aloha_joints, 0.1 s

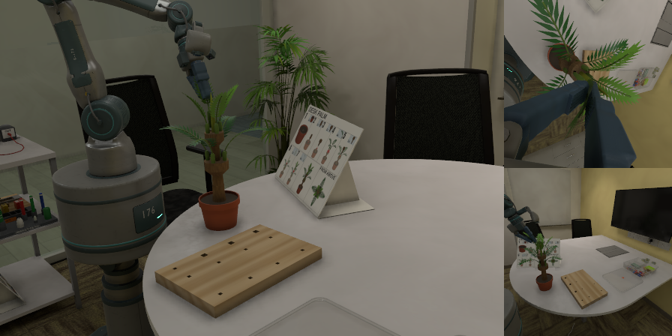R joints -26 -20 132 -30 53 162, 373 54 392, 43 -24 -87, 74 -46 49, 2. Torso joints 145. Base. Camera 1189 -1202 652, -45 84 -31, 89 46 -5
[-0.447, -0.346, 2.311, -0.521, 0.929, 2.835, 0.02, 0.145, 0.000, 0.000, 0.000]

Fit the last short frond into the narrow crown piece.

[-0.434, -0.345, 2.311, -0.510, 0.917, 2.821, 0.00, 0.145, 0.000, 0.000, 0.000]
